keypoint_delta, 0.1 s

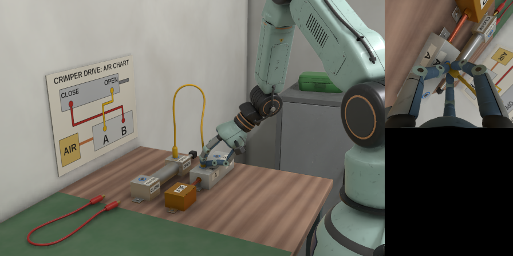R 30 488 1197, -67 74 6, -70 -65 29, 9, tips 0 -7 142, 13 6 144, -13 11 145. Base. Camera 557, -1 31 95, 100 2 0

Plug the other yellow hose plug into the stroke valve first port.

R497509500504503498497497501t500517489i471485477m529480477
